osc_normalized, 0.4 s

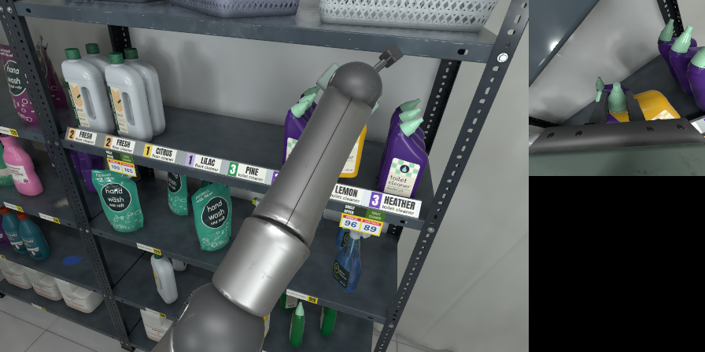R 543 -235 1014, 92 13 -36, -10 -82 -57, 29. Base. Camera -145 -289 1240, 80 26 -54, 33 -94 3

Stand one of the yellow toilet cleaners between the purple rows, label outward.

[0.570, -0.099, -0.138, -0.006, 0.003, -0.143, 1.00, 0.000, 0.000, 0.000]
